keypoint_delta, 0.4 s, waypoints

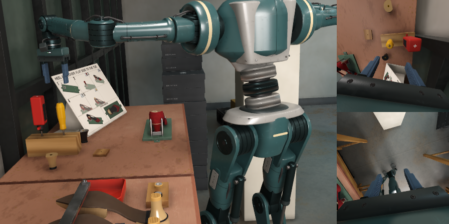R 499 207 1865, 0 100 1, 100 0 -1, 60. L -433 224 1461, 0 100 2, -95 -1 30, 70. Base. Camera 503, -1 25 97, 100 5 0

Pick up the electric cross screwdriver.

R500500500500500500500500500 L433514473492499466501500530 B500500500
